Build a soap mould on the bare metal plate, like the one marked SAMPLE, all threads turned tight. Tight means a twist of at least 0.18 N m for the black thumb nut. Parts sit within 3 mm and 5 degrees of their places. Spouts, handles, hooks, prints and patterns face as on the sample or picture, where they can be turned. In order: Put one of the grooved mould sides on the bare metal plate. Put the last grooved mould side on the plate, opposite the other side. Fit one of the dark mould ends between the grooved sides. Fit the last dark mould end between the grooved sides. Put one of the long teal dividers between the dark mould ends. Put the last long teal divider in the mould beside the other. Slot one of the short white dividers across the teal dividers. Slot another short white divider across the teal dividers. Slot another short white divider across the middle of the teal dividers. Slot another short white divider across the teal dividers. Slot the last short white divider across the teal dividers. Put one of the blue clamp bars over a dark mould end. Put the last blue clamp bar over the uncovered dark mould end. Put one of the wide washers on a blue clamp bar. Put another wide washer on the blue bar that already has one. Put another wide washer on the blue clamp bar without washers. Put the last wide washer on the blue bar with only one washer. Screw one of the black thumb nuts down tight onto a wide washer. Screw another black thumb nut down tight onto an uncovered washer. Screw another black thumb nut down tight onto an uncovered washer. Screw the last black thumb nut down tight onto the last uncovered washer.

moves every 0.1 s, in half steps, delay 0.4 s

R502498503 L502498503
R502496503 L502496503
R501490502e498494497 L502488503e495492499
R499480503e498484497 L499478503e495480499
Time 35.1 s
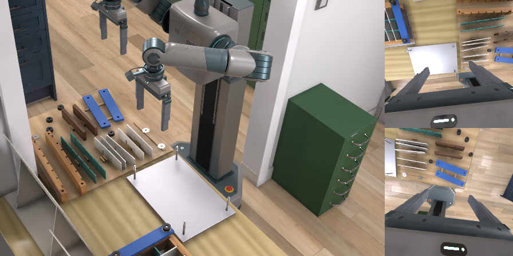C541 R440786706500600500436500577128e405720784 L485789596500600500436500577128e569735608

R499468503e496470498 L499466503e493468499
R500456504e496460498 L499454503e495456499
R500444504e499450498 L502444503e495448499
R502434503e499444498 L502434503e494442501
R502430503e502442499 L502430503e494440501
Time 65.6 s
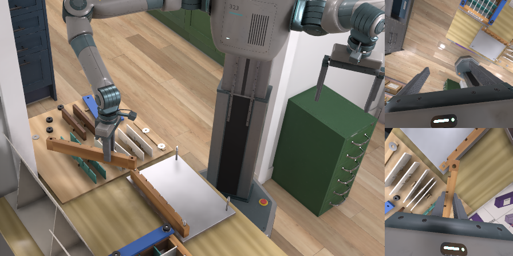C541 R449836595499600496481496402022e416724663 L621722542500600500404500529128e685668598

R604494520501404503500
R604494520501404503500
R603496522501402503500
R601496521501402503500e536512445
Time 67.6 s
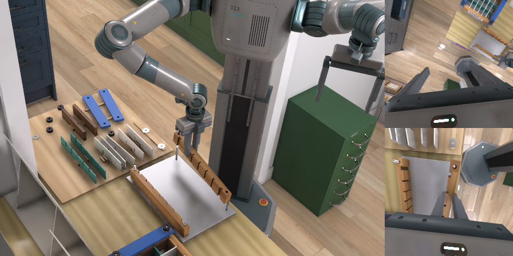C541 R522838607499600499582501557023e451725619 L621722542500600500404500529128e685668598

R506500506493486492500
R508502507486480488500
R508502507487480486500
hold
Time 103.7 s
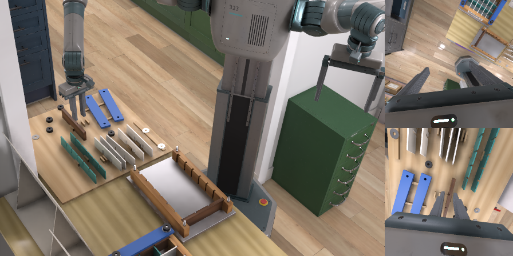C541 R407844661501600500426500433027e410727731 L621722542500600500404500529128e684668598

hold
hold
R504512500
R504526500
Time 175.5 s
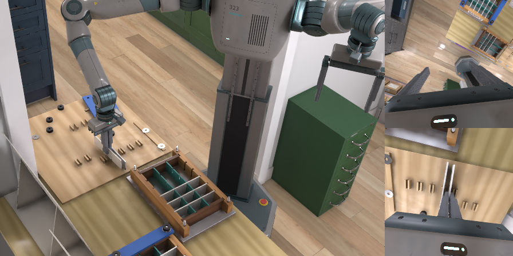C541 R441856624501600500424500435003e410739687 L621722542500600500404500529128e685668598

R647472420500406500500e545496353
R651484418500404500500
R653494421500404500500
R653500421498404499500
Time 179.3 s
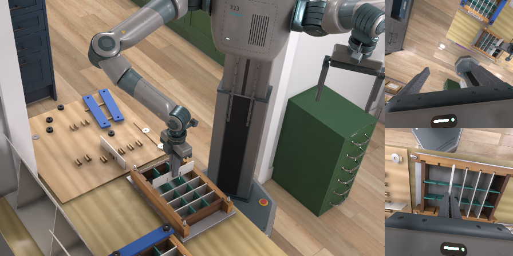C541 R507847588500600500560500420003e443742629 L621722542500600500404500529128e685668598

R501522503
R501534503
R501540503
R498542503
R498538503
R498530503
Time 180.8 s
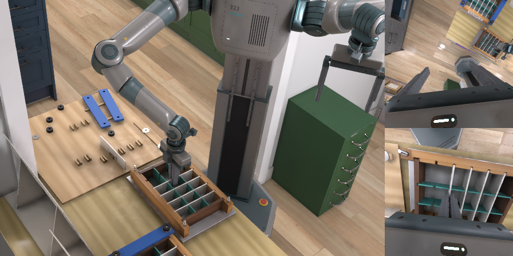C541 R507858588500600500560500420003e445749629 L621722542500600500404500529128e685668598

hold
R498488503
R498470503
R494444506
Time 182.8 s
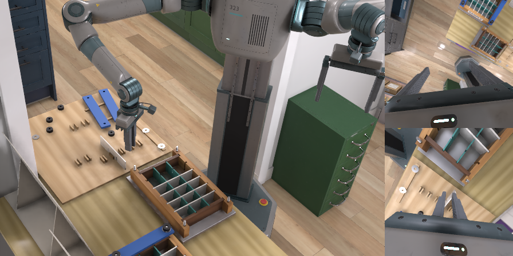C541 R462841616500600499454500411019e413736673 L621722542500600500404500529128e685668598

R484526512
hold
hold
hold
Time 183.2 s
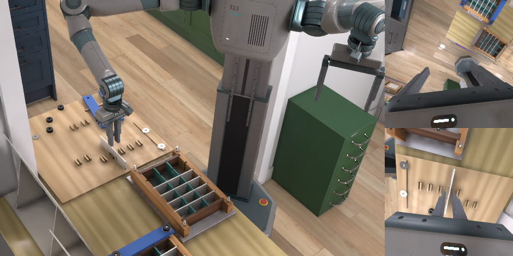C541 R448845625500600500425500434019e409737689 L621721542500600500404500529128e685668598

hold
hold
hold
R504498500
hold
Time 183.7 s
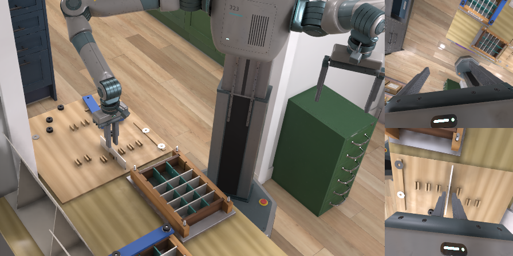C541 R446849626500600500422500438019e409738690 L621722542500600500404500529128e684668598

hold
hold
hold
R501510503
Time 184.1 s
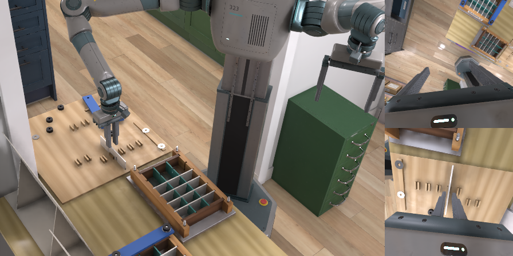C541 R446849626500600500422500438019e409738690 L621722542500600500404500529128e684668598

R502526501
R502540501
R502548501
R501544503
R501534503
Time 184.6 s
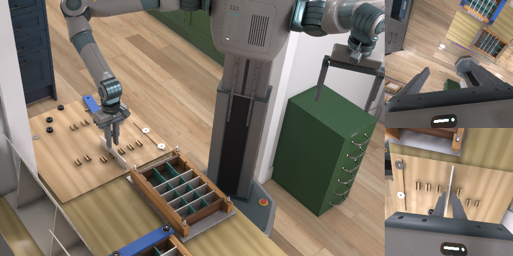C541 R446850626500600500422500438019e409738690 L621722542500600500404500529128e684668598

R501522503
hold
hold
hold
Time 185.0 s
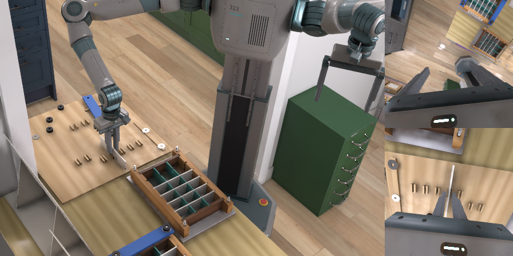C541 R446856626501600500422501438019e410741688 L621722542500600500404500529128e684668598

R502498501500500500481
Re500494491
R501498503
hold
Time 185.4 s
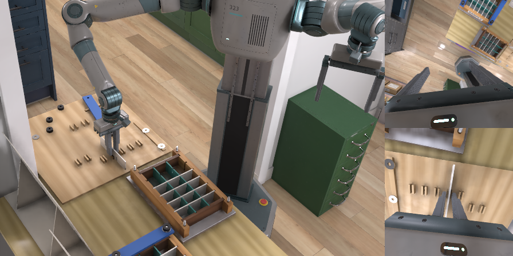C541 R446859626500600500422500438019e411743687 L621722542500600500404500529128e684668598

hold
hold
R502482501
R502460501
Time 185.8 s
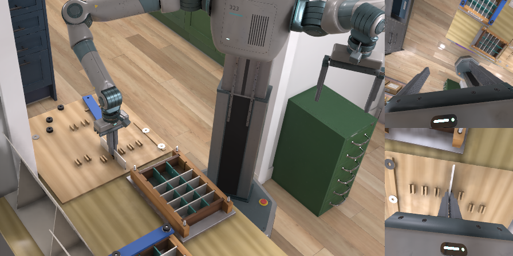C541 R446859626501600500422501438003e411742686 L621722542500600500404500529128e684668598

R502422501
R507394499500494500500
R530386487500470500500
R560396472500442500500
R589424454500420500500e513474420
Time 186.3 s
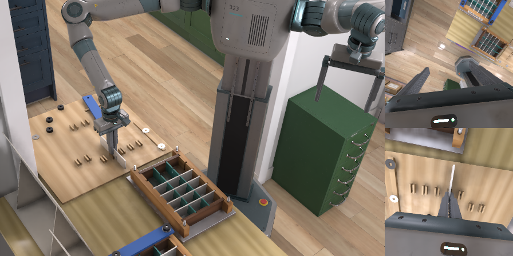C541 R446857626500600500422500438003e410741687 L621722542500600500404500529128e684668598

R607450441502410501500e523486391
R618472434502406501500e535496370
R625484433500404500500e544504366
R625492433498404499500e554508365
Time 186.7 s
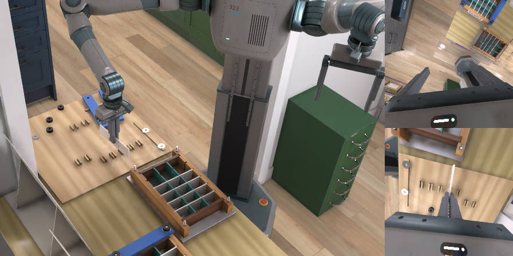C541 R448843625501600500427500432003e409735689 L621722542500600500404500529128e685668598

R626498436498404499500e561504364
R624506435498404499500
R623514437498406499500
R613528443500410500500
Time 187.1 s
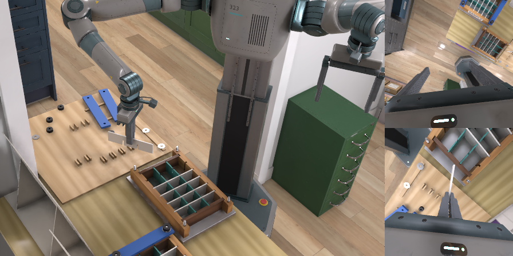C541 R467835614500600501473501404003e414734671 L621722542500600500404500529128e684668598

R598542450500418500500
R568548465498442499500
R539544481
R515528495
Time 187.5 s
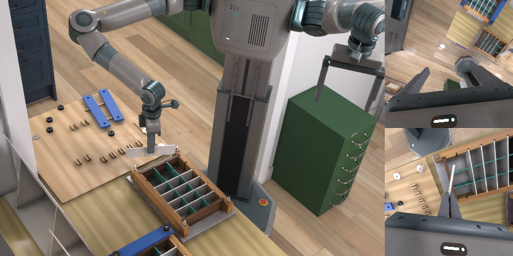C541 R487835604500600500526500403003e424735650 L621722542500600500404500529128e685668598

R503516502
hold
R501500503500500500500
hold
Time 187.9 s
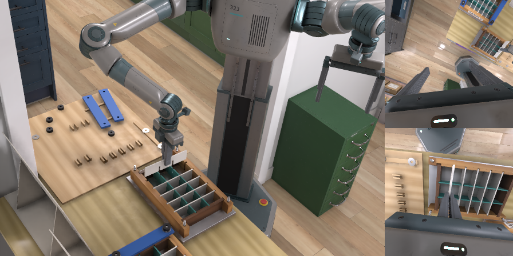C541 R500842597500600501559501419003e434739637 L621722542500600500404500529128e685668598

hold
R500500500498500499500
hold
R501504503
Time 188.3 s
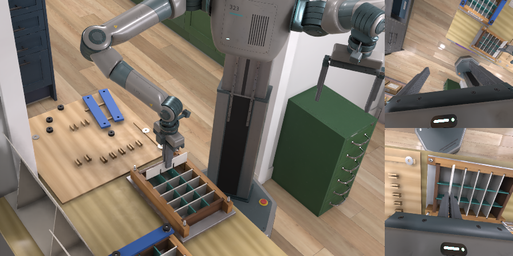C541 R500845597500600500560500420003e434741637 L621722542500600500404500529128e685668598

R500504504502500501500
R500506504
R499508502
R499508502
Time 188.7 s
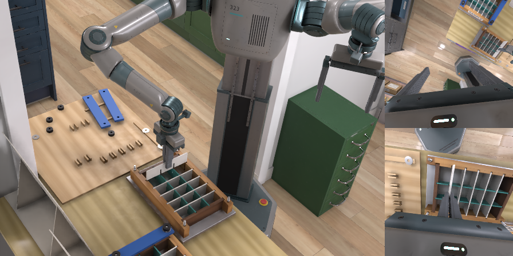C541 R500845596500600500560499420003e434741637 L621722542500600500404500529128e685668598

R499506502
hold
R499502502
hold
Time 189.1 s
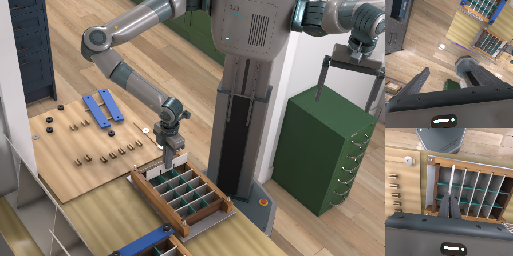C541 R500846597500600500560500420003e435741637 L621722542500600500404500529128e685668598

R501500503
hold
hold
hold
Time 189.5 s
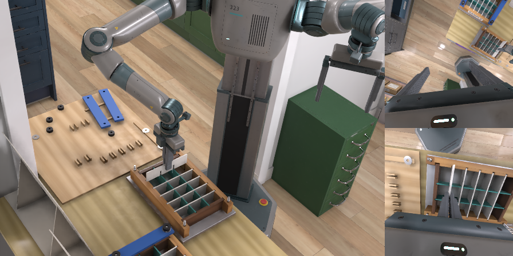C541 R500847596500600501560500420003e435742636 L621722542500600500404500529128e685668598

hold
R498498503
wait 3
R499510502
R499522502
R501536503
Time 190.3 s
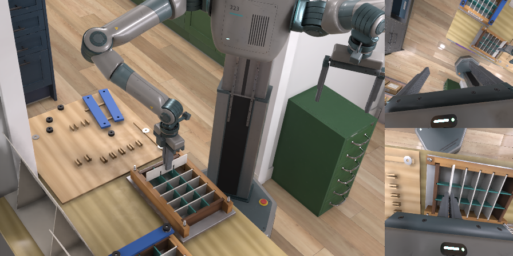C541 R500847597500600500560500420003e435742637 L621722542500600500404500529128e685668598

R501542503e514522492
R499540502
R499538502
R501530503
R501522503
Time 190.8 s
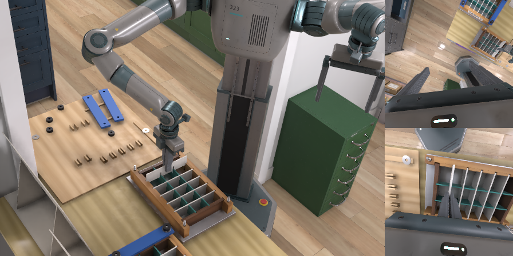C541 R500850597500600501560501420003e436744636 L621722542500600500404500529128e685668598

hold
hold
hold
R500500504500500500513
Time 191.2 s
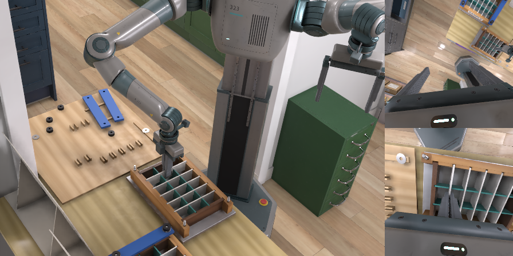C541 R500856597500600501560501420003e437747636 L621722542500600500404500529128e685668598

hold
hold
hold
R499496502
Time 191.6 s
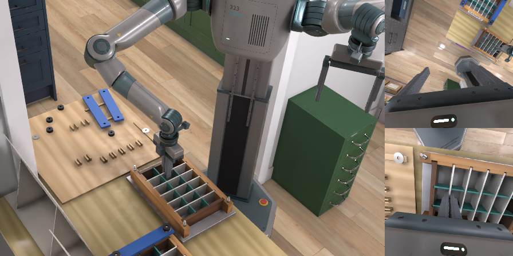C541 R500858597500600500560500420003e438748636 L621722542500600500404500529128e685668598

R499478502
R497456505500500500510
R486424517500504500500
R469404538500512500518
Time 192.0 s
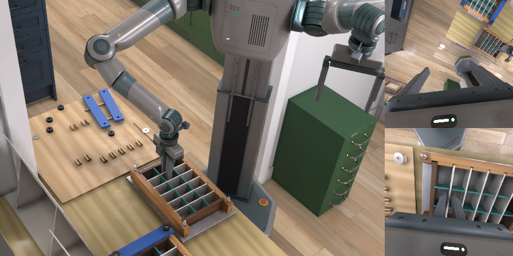C541 R500858597500600500560500420016e438748636 L621722542500600500404500529128e685668598

R439412575500530500500
R413434609500550500510
R391460636500566500500e402476651
R383474645500572500510e405476671
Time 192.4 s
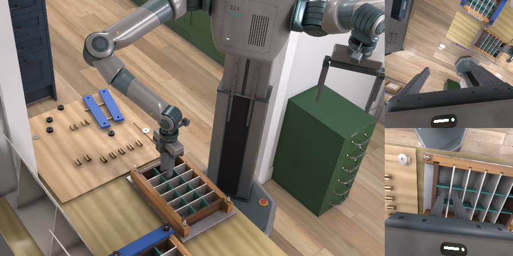C541 R500854597500600500560500420026e436745637 L621722542500600500404500529128e685668598

R379484647500574500500
R382490647500576500500
R382496647503576499500
R383500649503576499500
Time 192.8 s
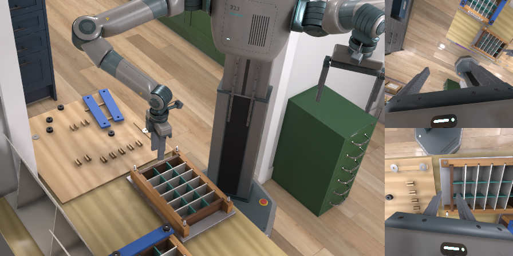C541 R488841611500600500541500409046e423738653 L621722542500600500404500529128e685668598

R381504648502574501500
R383508649502574501500
R382516647502574501500
R383522645500576500500
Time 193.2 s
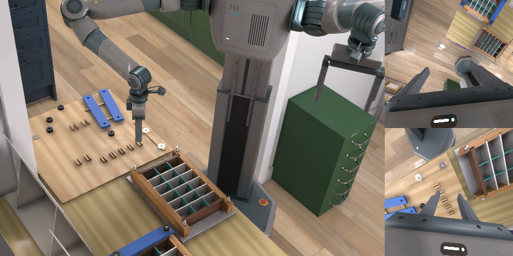C541 R469839634500600499500499400056e410735684 L621722542500600500404500529128e685668598

R383528645500576500500
R384534643502576501500e540462645
R389542639501572503500e540468620
R397548628501568503500e532476590
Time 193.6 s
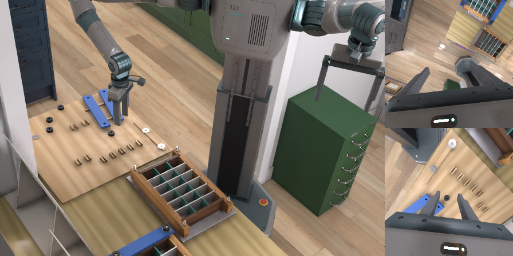C541 R450840657501600500460500408056e408731718 L621722542500600500404500529128e685668598

R423554599501552503500e520486546
R449552565500532500500
R474538534500516500500
hold
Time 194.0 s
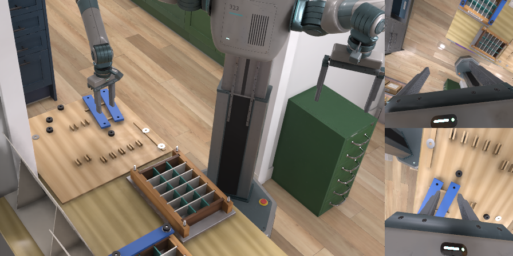C541 R433845677501600500430501429056e414725743 L621722542500600500404500529128e684668598

hold
hold
R503498502
hold
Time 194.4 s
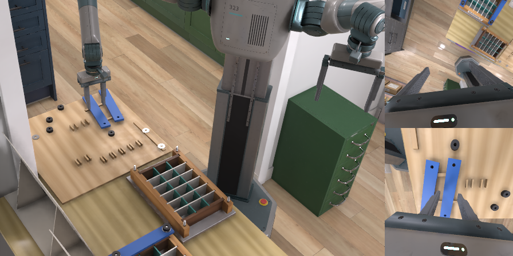C541 R421854692501600500413501451056e416723749 L621721542500600500404500529128e684668598

R504506500
R503522499
R503534499
R503536499
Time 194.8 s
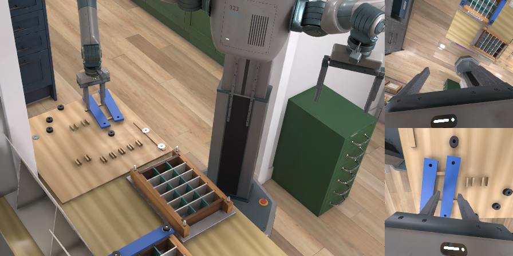C541 R420855693501600500412501452056e416723749 L621722542500600500404500529128e684668598

R503530499e484508463
hold
R502508501
hold
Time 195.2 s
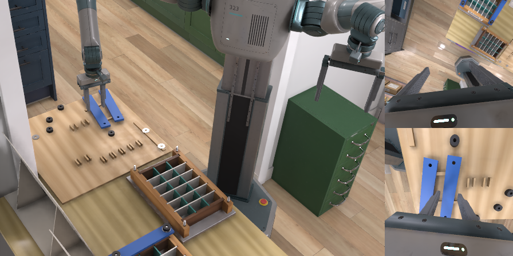C541 R421858693501600500412501452056e415724746 L621722542500600500404500529128e684668598

hold
hold
R502498501500500500460
R502498501500500500460
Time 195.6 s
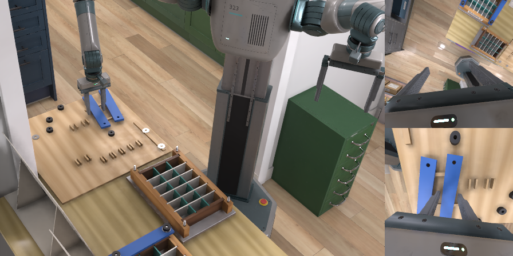C541 R421862693501600500412501452056e413725742 L621722542500600500404500529128e684668598

R502498501499500502460
R502498501499500502490
R503498502500500500490
R503498502500500500490
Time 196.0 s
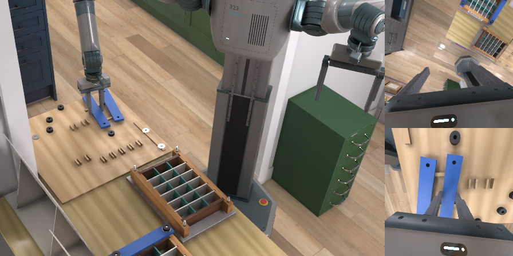C541 R421862692501600500412501452041e413725741 L621722542500600500404500529128e684668598

hold
hold
hold
hold
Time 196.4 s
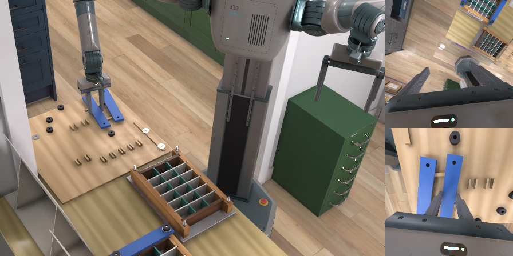C541 R421862692500600500412500452041e413725741 L621722542500600500404500529128e684668597

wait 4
R503498499
hold
hold
hold
R502480501
R503458499500502500500
R509422492500508500500
R523394476500516500500
R550390445500524500500
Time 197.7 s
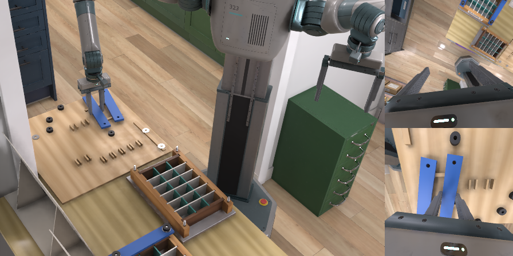C541 R421862692501600500412500452041e413725741 L621722542500600500404500529128e684668597

R576404412500532500500
R596434384500536500500
R608460368500538500500
R612476361500538500500
